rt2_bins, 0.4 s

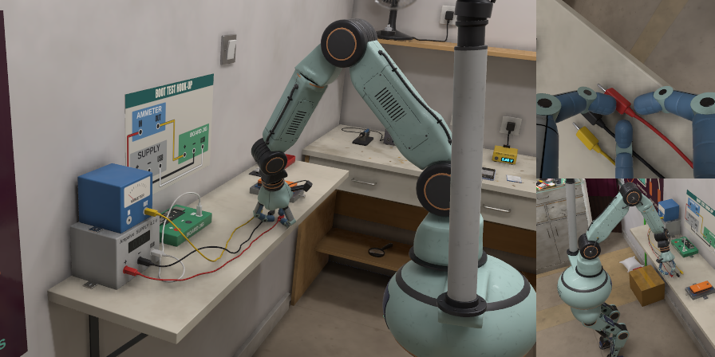R 415 -166 5, 2 -49 -87, -3 87 -49, 21, tips 0 -19 133, 17 8 132, -17 8 132. Base. Camera -105 1250 644, 35 -88 -33, -92 -39 7

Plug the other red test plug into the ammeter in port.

0 128 128 127 128 128 128 233 128 132 128 125 126 128 131 126 128 128 128 128
